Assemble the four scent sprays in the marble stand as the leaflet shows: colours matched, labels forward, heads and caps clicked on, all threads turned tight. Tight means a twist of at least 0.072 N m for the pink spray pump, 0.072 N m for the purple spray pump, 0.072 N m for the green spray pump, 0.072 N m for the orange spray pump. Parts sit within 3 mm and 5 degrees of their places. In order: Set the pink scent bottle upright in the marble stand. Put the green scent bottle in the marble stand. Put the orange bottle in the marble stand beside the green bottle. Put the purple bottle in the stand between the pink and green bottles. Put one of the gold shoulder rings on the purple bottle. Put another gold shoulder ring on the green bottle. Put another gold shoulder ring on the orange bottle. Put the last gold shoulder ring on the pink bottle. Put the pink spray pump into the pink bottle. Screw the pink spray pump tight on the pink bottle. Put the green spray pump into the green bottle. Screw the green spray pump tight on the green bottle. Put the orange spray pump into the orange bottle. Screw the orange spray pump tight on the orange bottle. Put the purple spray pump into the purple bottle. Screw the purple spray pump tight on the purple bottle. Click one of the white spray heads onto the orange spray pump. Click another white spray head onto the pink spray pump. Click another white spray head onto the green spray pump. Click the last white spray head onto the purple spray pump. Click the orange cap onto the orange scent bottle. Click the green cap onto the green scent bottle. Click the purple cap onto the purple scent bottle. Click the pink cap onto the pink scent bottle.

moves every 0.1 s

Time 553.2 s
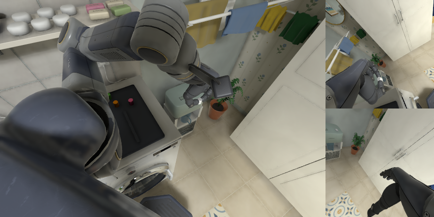C552 R620605239500600500564500577096t515488623i521606624m504606625r487607622l472604602e588609167 L530574315499600500417500445002t518466606i519443608m507455563r490458556l478458551e451549347 E539552

hold
L499500499
hold
hold
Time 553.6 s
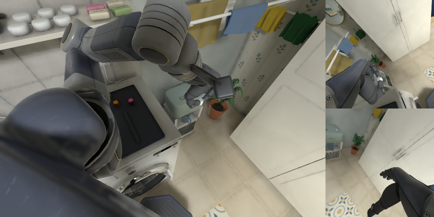C552 R620605239500600500564500577096t515488623i521606624m504606625r487607622l472604602e588610167 L531574314500600500416500445002t518466606i519443608m507455563r490458556l478458551e452549347 E539552

Le502505502
Le512515505
Le518520506
L499500500t500493497i502511493r500499500e513515504
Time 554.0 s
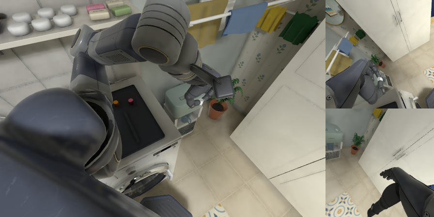C552 R620605239500600500564500577096t515488623i521606624m504606625r487607622l472604602e588609167 L531574314500600500416500445002t518466606i519443608m507455563r490458556l478458551e456554349 E539552

Le504507502
hold
hold
hold
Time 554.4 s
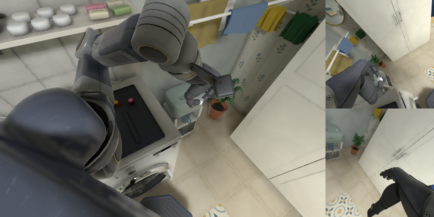C552 R620605239500600500564500577096t515488623i521606624m504606625r487607622l472604602e589609167 L530573315500600500416500445002t518466606i518443608m507455563r490457556l478458551e457555349 E539552

hold
B498501503
B489506515
B476513533
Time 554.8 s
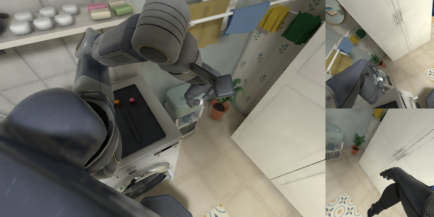C552 R620605238499600500564501577096t515488623i521606624m504606625r487607622l472604602e587609166 L530574314499600500416499445002t518466606i518443608m507455563r490457556l478458551e455555349 E539552

B464518549
B458521557
B457522558
B463519550
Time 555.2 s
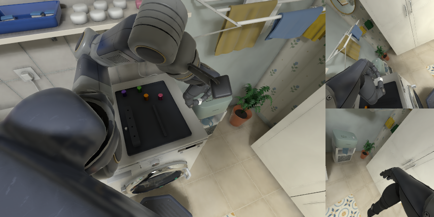C552 R620604238500600500564500577096t515488623i521606624m504606625r487607622l472604602e590609166 L530573314500600500417500445002t518466606i518443608m507455563r490457556l478458551e458555349 E539552

B473514536
B487507518
B493505512
B487512523
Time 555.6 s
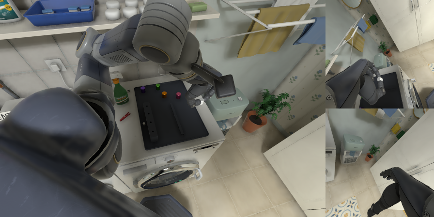C551 R621605239500600500564500577096t515488623i521606624m504606625r487607622l472604602e589609167 L531573315500600500416500445002t518466606i518443608m507455563r490457556l478458551e458555350 E539552

B475523540
B466530553
B462533558
B464531554
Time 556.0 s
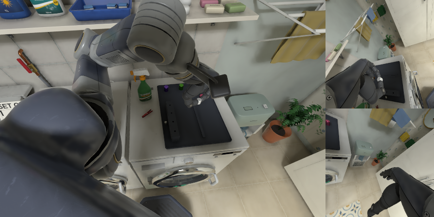C552 R619604238500600500564500577096t515488623i521606624m504606625r487607622l472604602e588609166 L529573314500600500417500445002t518466606i518443608m507455563r490457556l478458551e456555348 E539552

B473524542
B485514525
B494507512
B493511516
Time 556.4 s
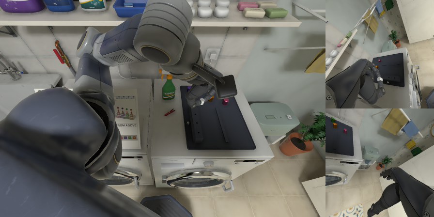C552 R621605238500600500564500577096t515488623i521606624m504606625r487607622l472604602e590609167 L532573314500600500416500445002t518466606i518443608m507455563r490457556l478458551e459555350 E539552

B485522533
B477534549
B472540557
B472541557
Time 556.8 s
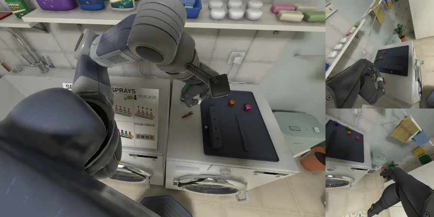C552 R619605239500600500564500577096t515488623i521606624m504606625r487607622l472604602e587609167 L529574315500600500417500445002t518466606i518443608m507455563r490457556l478458551e454556349 E539552

B476535549
B484524534
B493510515
hold
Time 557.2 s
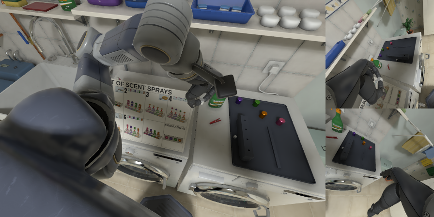C552 R622604238501600500564500577096t515488623i521606624m504606625r487607622l472604602e591609166 L532573314501600500416500445002t518466606i518443608m507455563r490457556l478458551e461555349 E539552

hold
hold
hold
hold
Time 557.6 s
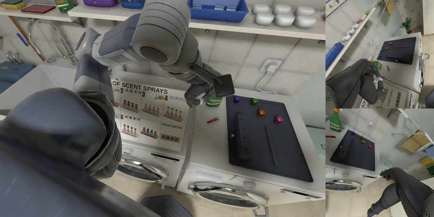C552 R620605239500600500564500577096t515488623i521606624m504606625r487607622l472604602e588609167 L530574315499600500416500445002t518466606i518443608m507455563r490457556l478458551e456555349 E539552

hold
hold
hold
hold
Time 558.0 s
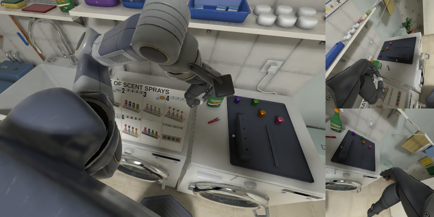C552 R620605239500600500564500577096t515488623i521606624m504606625r487607622l472604602e589609167 L531574315500600500416500445002t518466606i518443608m507455563r490457556l478458551e457555349 E539552

L503492502500499500500e499488499
L507485506500496500500e503479499
L516485513500492500500e511479500
L526488519500489500500
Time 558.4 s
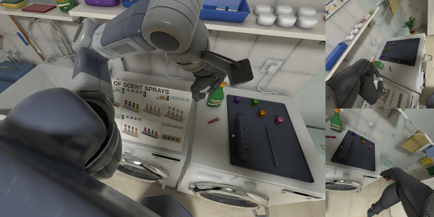C552 R620605239500600500564500577096t515488623i521606624m504606625r487607622l472604602e589609167 L535569318500600500420500440002t518466606i518443608m507455563r490457556l478458551e459548349 E539552

L536492525500487500500
L541496529501485499500
L542499531501483499500e532484498
L541501531501483499500e534485496
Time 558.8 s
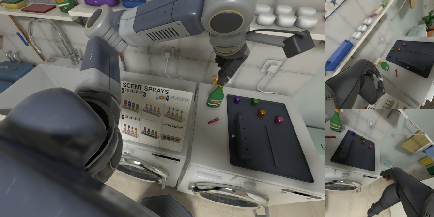C552 R620605239500600500564500577096t515488623i521606624m504606625r487607622l472604602e588609167 L552567330499600499435499424002t518466606i518443608m507455563r490457556l478458551e471541349 E539552

L539504531501482499500e532486495
L536506531501482499500e532489494
L530509532501482499500e529496495
L522513532501482499500e525502496
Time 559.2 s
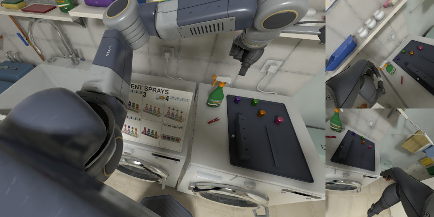C552 R620605239500600500564500577096t515488623i521606624m504606625r487607622l472604602e588609167 L568570344499600500458499409002t518466606i518443608m507455563r490457556l478458551e485537347 E539552

L512517531500482499500e518507498
L503520530500482499500e512508499
L493524530501481500500e505509501
L486526529501481500500
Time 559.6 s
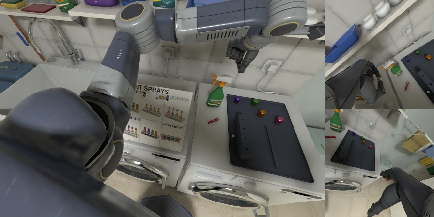C552 R620605239500600500564500577096t515488623i521606624m504606625r487607622l472604602e588609167 L571578357499600500485499401002t518466606i518443608m507455563r490457556l478458551e490540346 E539552

L478528528501482499500
L471531527500483499500
L465532525500484500500e480516507
L462531523500484500500e477514506
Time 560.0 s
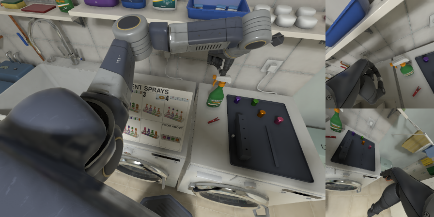C552 R620605238500600500564500577096t515488623i521606624m504606625r487607622l472604602e588609167 L560592370500600500511500401002t518466606i518443608m507455563r490457556l478458551e484547349 E539552

L461530520500485500500e475515505
L459530518500486500500e474516504
Re503500500 L459529518500487501500e474515502
L458528518500487501500e476515501
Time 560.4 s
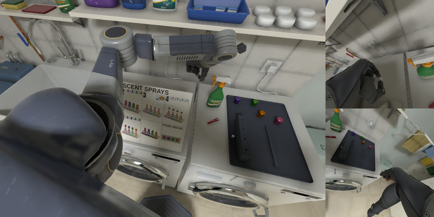C552 R620605238500600500564500577096t515488623i521606624m504606625r487607622l472604602e588610167 L543606379500600500533500405002t518466606i518443608m507455563r490457556l478458551e473554351 E539552

L457527517500486500500e473515499
L457525518501486500500e474512499
L456525517500486500500e476512497
L455522517500485500500e476511496
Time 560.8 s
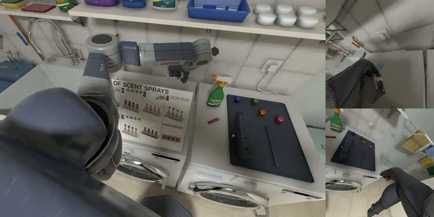C552 R620605238500600500564500577096t515488623i521606624m504606625r487607622l472604602e588609166 L524617387500600500552500414002t518466606i518443608m507455563r490457556l478458551e461559350 E539552

L453521517500485500500e477513495
L453519517500485500500e477512494
L452517517500484501500e480509494
L451514516501484501500e479505493
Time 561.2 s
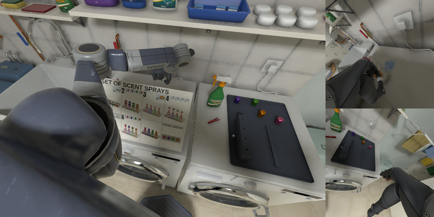C552 R620605239500600500564500577096t515488623i521606624m504606625r487607622l472604602e589609167 L504626395500600499571500429002t518466606i518443608m507455563r490457556l478458551e451564347 E539552

L450509515501484500500e480503493
L449506514500483500500
L449505513500483500500
L450505513500483500500
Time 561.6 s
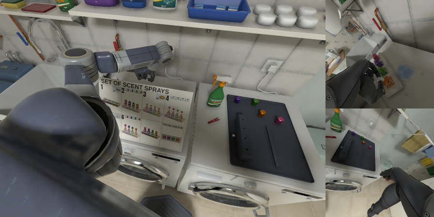C552 R620604239500600500564500577096t515488623i521606624m504606625r487607622l472604602e589609167 L482629402500600500586500449002t518466606i518443608m507455563r490457556l478458551e441566344 E539552

L453508512500484500500e489503494
L459512510500486500500e493503496
L470516506500490501500
L481518503501494501500
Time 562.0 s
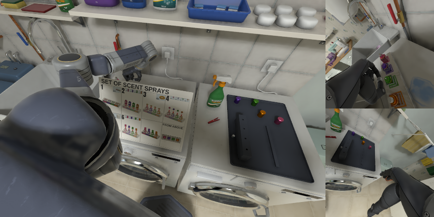C552 R620605239500600500564500577096t515488623i521606624m504606625r487607622l472604602e589609167 L464635407500600499595500468002t518466606i518443608m507455563r490457556l478458551e438569342 E539552

L491513502501497500500
L497508500
L499503499
hold
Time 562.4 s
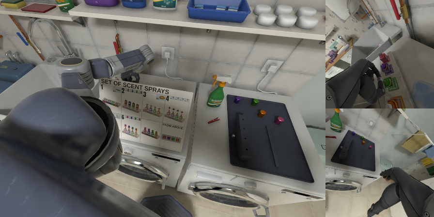C552 R620605239500600500564500577096t515488623i521606624m504606625r487607622l472604602e589609166 L462639407500600500596500471002t518466606i518443608m507455563r490457556l478458551e438571341 E539552

hold
hold
Le503494503
L501499499e504483505
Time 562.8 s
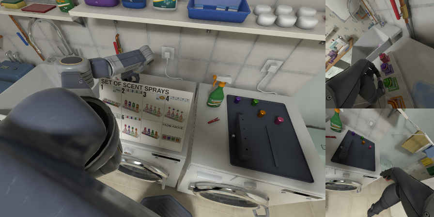C552 R620605239500600500564500577096t515488623i521606624m504606625r487607622l472604602e589609167 L462640407500600500596500470002t518466606i518443608m507455563r490457556l478458551e438570341 E539552

Le505477506
L500499499e507478506
Le507478505
Le507481504
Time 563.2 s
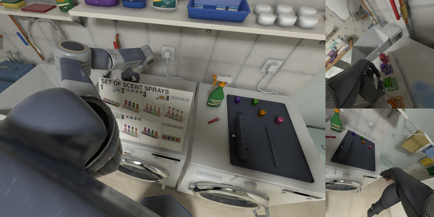C552 R620604239500600500564500577096t515488623i521606624m504606625r487607622l472604602e589609167 L462639407500600500596500470002t518466606i518443608m507455563r490457556l478458551e440560344 E539552

hold
hold
hold
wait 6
L499502499
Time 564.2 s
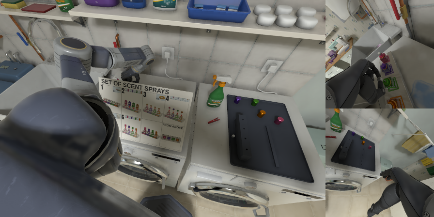C552 R620605239500600500564500577096t515488623i521606624m504606625r487607622l472604602e589609167 L462640407500600500596500470002t518466606i518443608m507455563r490457556l478458551e441558344 E539552

L499505499
L499507499
L500506500
L500505500
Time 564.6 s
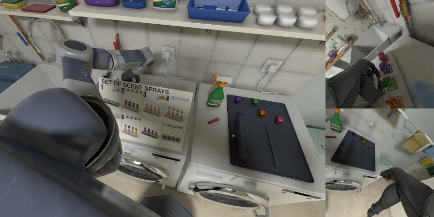C552 R620605239500600500564500577096t515488623i521606624m504606625r487607622l472604602e589609167 L462642408500600500596500471002t518466606i518443608m507455563r490457556l478458551e442560344 E539552

L500504499
L500504498
L500504499
L499504499
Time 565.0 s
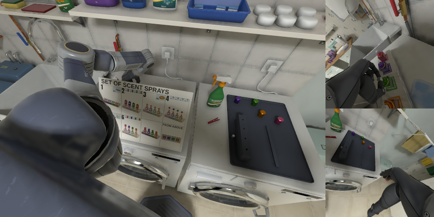C552 R620605239500600500564500577096t515488623i521606624m504606625r487607622l472604602e589609167 L462644408500600500596500471002t518466606i519443608m507455563r490457556l478458551e442561344 E539552

L499504499t499493498i502511493
hold
L500503499
hold
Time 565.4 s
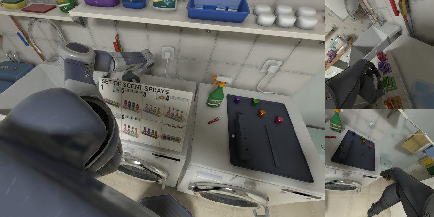C552 R620605239500600500564500577096t515488623i521606624m504606625r487607622l472604602e589609167 L462645408500600500596500470002t516466606i519444608m507455563r490457556l478458551e442562345 E539552

hold
L500503498t501488494i503514490
L500504498t502486493i504516489
L500505498
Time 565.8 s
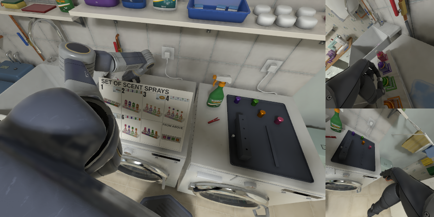C552 R620605239500600500564500577096t515488623i521606624m504606625r487607622l472604602e589609167 L462645408500600500596500470002t516466606i519444607m507455563r490457556l478458551e442562345 E539552

L500506498
L500507499
L500507499
L500508498
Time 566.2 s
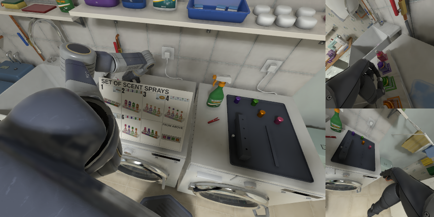C552 R620605239500600500564500577096t515488623i521606624m504606625r487607622l472604602e589609167 L462645408500600501596500471002t517466606i519444607m507455563r490457556l478458551e442562345 E539552

hold
L499507499
hold
hold
L500502498t501493497i502508495
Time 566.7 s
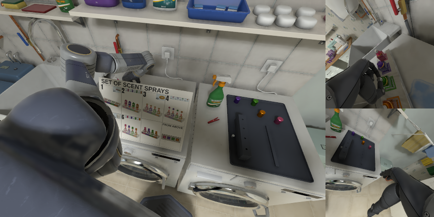C552 R620605239500600500564500577096t515488623i521606624m504606625r487607622l472604602e589609167 L462646408500600501596500470002t517466606i519444607m507455563r490457556l478458551e442563345 E539552

L500500498t499500500i500501500
L499500499t500502500i500499500
L499499499t500503500i499497500
L499493498t500504500i499496500
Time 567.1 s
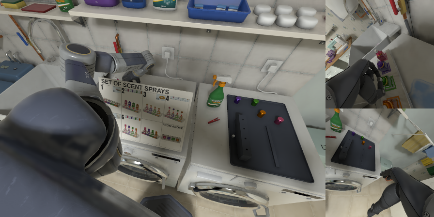C552 R620605239500600500564500577096t515488623i521606624m504606625r487607622l472604602e589609166 L462646408500600500596500470005t517468606i518442608m507455563r490457556l478458551e442562344 E539552

L500485498t500507500i499491500m500501503r500501502l500501501e500490501
L505477498500501500500t500504500i499493500m500501507r500500504l500500503e500485501
L513472497500503500500m500502507r500501504l500501504e501483500
L526472494500505500500t501499500m500501507l501503504e506484502
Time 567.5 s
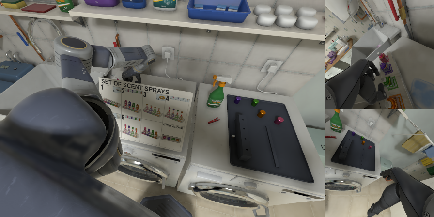C552 R620605238500600500564500577096t515488623i521606624m504606625r487607622l472604602e589609166 L464637407500600500595500469014t517474606i517434608m507457569r490457560l478459554e442557344 E539552

L540474491500508500500m500500505r500503504l501502504e514484505
L548480490500510500500r500502504l501501504
L550485489500510500500r500501505
L551488488500511500500r500500502
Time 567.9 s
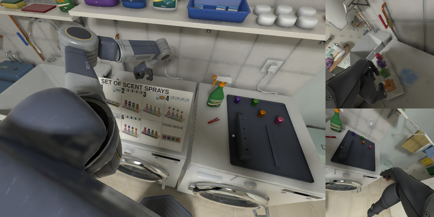C552 R620605239500600500564500577096t515488623i521606624m504606625r487607622l472604602e589609167 L484628403500600500590500456013t517473606i517434608m507457573r490460564l479461559e449552347 E539552

L550491486500512500500m499500501r500500502l500500501e526495507
L550492483500512500500e527494506
L549492481500513500500m500500501e527495505
L549493480500513500500e526499504
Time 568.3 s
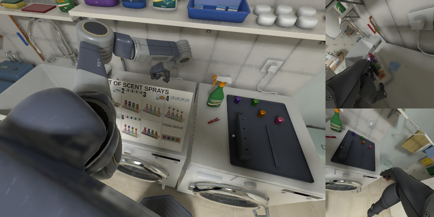C552 R620605238500600500564500577096t515488623i521606624m504606625r487607622l472604602e589609166 L506625396499600500580501440013t518473606i517433608m506457574r490460566l479461560e460549349 E539552

L548494479499514500500e527498503
L547495477499515499500e527497502
L547495475500515499500
L546495474500515500500
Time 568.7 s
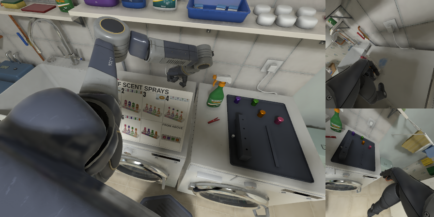C552 R620605238500600500564500577096t515488623i521606624m504606625r487607622l472604602e589609167 L527622386500600500565500424013t518473606i517433608m506457574r490460566l479461560e471549350 E539552

L545497474500516500500e529500499
L545499473500516499500e529501498
L545500472500516499500e530503497
L544504470500517500500e531503495
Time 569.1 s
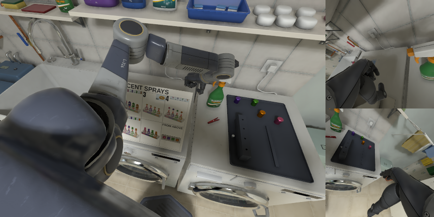C552 R620605238500600500564500577096t515488623i521606624m504606625r487607622l472604602e588610167 L547622374500600500545500410013t518473606i517433608m506457574r490460566l479461560e484550349 E539552

L542508470500517500500e530506494
L540511469500517500500e529508493
L539515469500517499500e529510492
L536520468500517499500e528512491
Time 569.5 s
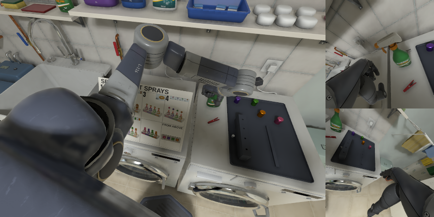C552 R620605239500600500564500577096t515488623i521606624m504606625r487607622l472604602e588609167 L566627361499600500520500402013t518473606i517433608m506457574r490460566l479461560e497552346 E539552

L533524468500517499500e527514490
L531527468500517499500
L528530469500517500500
L525531472500515500500
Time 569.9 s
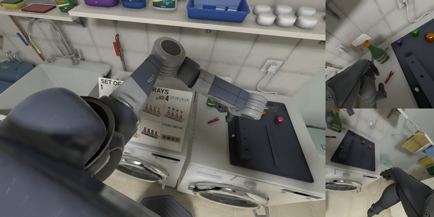C552 R620605238500600500564500577096t515488623i521606624m504606625r487607622l472604602e588609167 L580639347499600500494500400013t518473606i517433608m506457574r490460566l479461560e508560341 E539552

L521531476500513499500e518519488
L514528482500509499500e513515490
L509524489500506499500e509514492
L504517494e507510494
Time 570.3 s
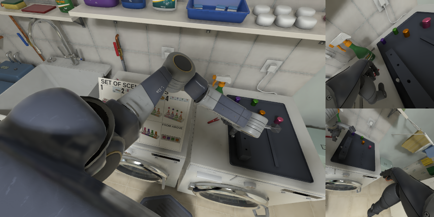C552 R620605239500600500564500577096t515488623i521606624m504606625r487607622l472604602e588609167 L587652339499600500479500402013t518473606i517433608m506457574r490460566l479461560e515567337 E539552

L501510498500501500500
hold
L498501500
L498499500500500499500
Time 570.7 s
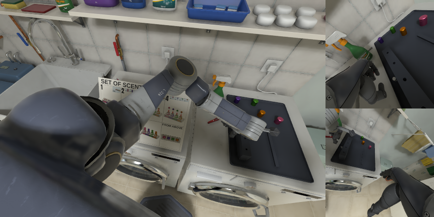C552 R620605239500600500564500577096t515488623i521606624m504606625r487607622l472604602e588609167 L588654338499600500478500402013t518473606i517433608m506457574r490460566l479461560e516568336 E539552

hold
hold
hold
hold
L497499501
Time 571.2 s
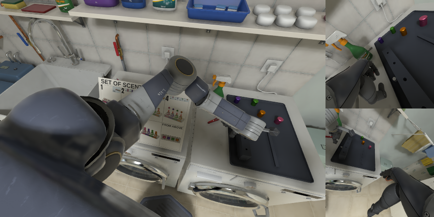C552 R620605239500600500564500577096t515488623i521606624m504606625r487607622l472604602e588609167 L588654338500600500478500402013t518473606i517433608m506457574r490460566l479461560e515568336 E539552

hold
L498500500
hold
hold
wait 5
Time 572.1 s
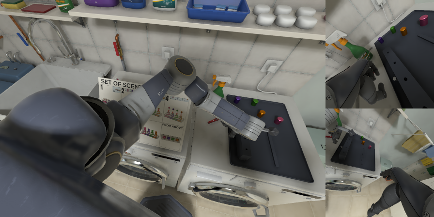C552 R620605239500600500564500577096t515488623i521606624m504606625r487607622l472604602e588609167 L588655338500600500478500402013t518473606i517433608m506457574r490460566l479461560e515568336 E539552

L503503499
L507506497
L510509496
L511510496
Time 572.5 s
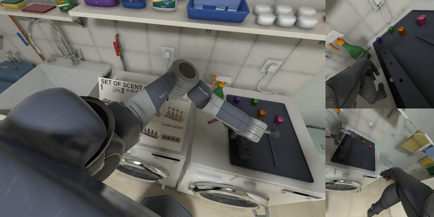C552 R620605239500600500564500577096t515488623i521606624m504606625r487607622l472604602e588609167 L591657337500600500478500402013t518473606i517433608m506457574r490460566l479461560e518571333 E539552

L509512496
L507513497
L504514498
L502512499
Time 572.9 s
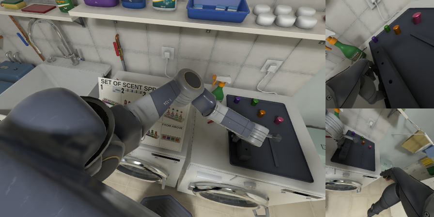C552 R620605239500600500564500577096t515488623i521606624m504606625r487607622l472604602e588609167 L594663336500600500478500402013t518473606i517433608m506457574r490460566l479461560e521576329 E539552

L500511499
L499509500e504504495
L499507500
L500504500
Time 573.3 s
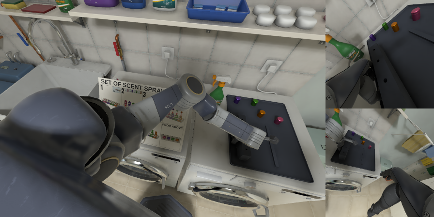C552 R620605239500600500564500577096t515488623i521606624m504606625r487607622l472604602e588609167 L595668336500600500478500402013t518473606i517433608m506457574r490460566l479461560e522578327 E539552

L499502499
hold
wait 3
Lt500495500i501505500
hold
